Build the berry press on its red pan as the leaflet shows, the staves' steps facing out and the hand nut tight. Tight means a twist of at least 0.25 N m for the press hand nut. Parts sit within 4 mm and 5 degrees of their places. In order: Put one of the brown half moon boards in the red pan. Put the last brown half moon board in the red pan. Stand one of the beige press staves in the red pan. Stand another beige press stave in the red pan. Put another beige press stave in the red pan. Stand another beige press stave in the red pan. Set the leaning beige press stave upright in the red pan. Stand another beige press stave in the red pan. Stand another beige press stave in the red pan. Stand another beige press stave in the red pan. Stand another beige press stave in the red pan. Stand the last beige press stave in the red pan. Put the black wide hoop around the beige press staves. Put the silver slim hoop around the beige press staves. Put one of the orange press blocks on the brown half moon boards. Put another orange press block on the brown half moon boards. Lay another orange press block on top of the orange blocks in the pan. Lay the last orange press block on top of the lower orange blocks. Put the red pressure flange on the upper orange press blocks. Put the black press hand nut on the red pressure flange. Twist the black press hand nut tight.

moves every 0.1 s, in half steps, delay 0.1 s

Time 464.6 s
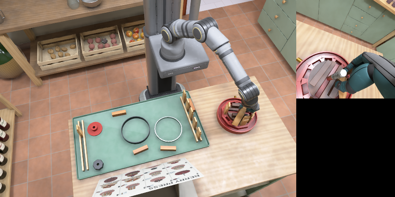C557 R601750387473594522593532480012t513522605i513558605m505537562e550674442

Rm500500497
Rt501515495i502484495m500500497
R495494498
R492484495m500500497
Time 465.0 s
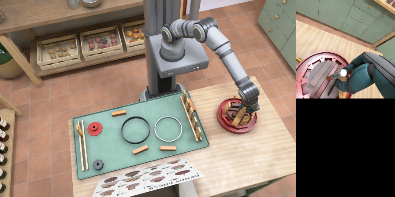C557 R601750387473594522593532480011t513524604i512557605m505537558e550674442

R487474494
R485468493
R485472495t501515496m500500498
R490482495
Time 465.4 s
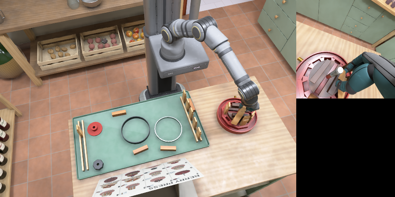C557 R599746386473594522593532480011t513524604i513557605m505537556e549672443

R495490498
R497496499503500501500m500501498
hold
hold
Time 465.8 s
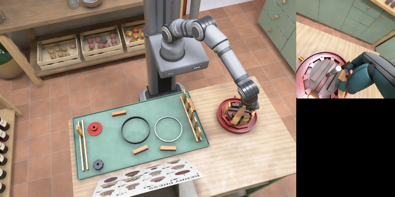C557 R598745386473593523592532480011t513523604i513557605m505537553e548672443

R497498499500500500500
hold
R496498500501504497500
R493496498504510494500
R490494495507516491500
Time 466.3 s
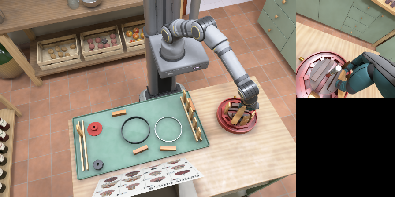C557 R598745386473593524592532479011t513523604i513557605m505538553e548672443

R486494497509520490500
R485494495509522490500
R486494497508522488500
R486494497508522488500
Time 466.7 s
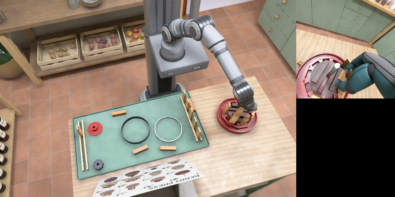C557 R597744386481593531591528470011t513523604i513557605m505538553e546671443

R483494496508522488500
R483494496508522488500e489490504
R483494496508522488500
R486494497508522486500
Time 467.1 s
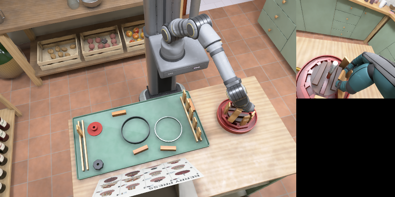C557 R595743385492593537589524460011t513523604i513557605m505538553e543669443

R484494498508522486500
R484494498508522486500
R483492496508522486500
R483494496506520487500
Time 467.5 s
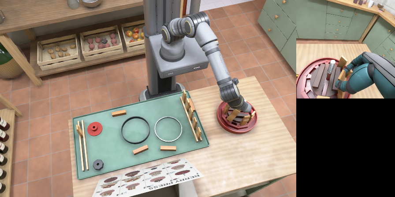C557 R593742385503591541585519450011t513523604i512557605m505538553e540667444

R484494498506520487500
R486494497506522487500
R487494499506522487500
R484494498506522487500
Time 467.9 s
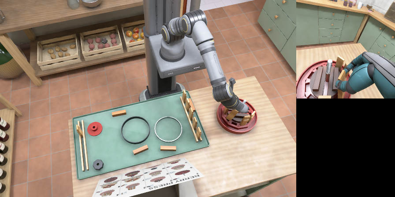C557 R591741385515589543579515441011t513523604i513557605m505538553e537665445

R484494498505522485500
R484494498505522485500
R484494498503522486500
R484494498503522486500
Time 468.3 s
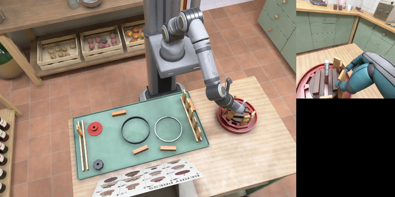C557 R589740384528586543572511432011t513523604i513557605m505538553e534663446

R484496498503520486500
R484496498503520486500
R485496499503522486500
R485494499503522486500
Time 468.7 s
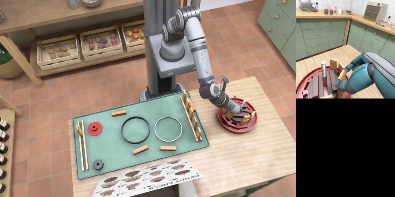C557 R587739384539583540564507424011t513523604i512557605m505538553e532661448

R485494499501522485500
R485494499501522485500
R484496498501522485500
R487502499501520487500
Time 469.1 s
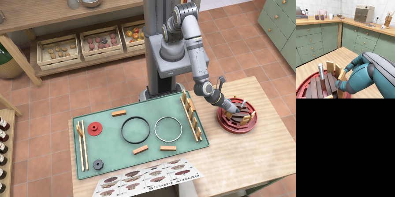C557 R585738384551579535554502416011t513523604i512557605m505538553e529659450

R491510499500516489500
R499522503500510494500
R501528502500506496500
R503524503
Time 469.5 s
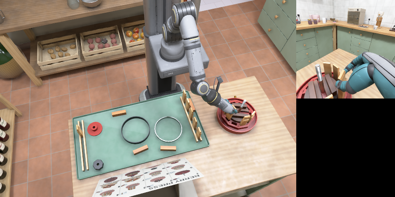C557 R584740384558575530547499412011t513523604i512556605m505538553e527658451

R501514502
R501504502500500500500t500515495
hold
hold
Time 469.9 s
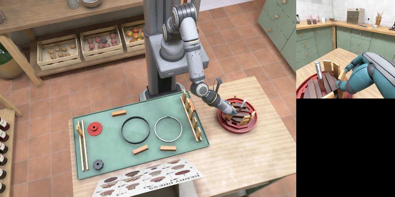C557 R585743384559575530546499411011t512523604i512557605m505538553e527659449

hold
R499500498
hold
R500502500502502499500
R501504502
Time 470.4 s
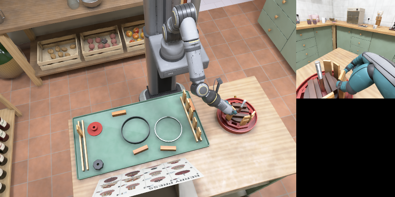C557 R585743384559575530546499411011t511524604i512557605m505538553e527659449

R503508503504502499500
R503510501
R503512501
R500510500
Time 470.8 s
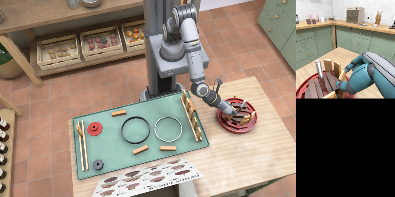C557 R585744384559574531546501411011t511524604i512557605m505538553e527660449

hold
hold
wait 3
Rt503515496
R500500500
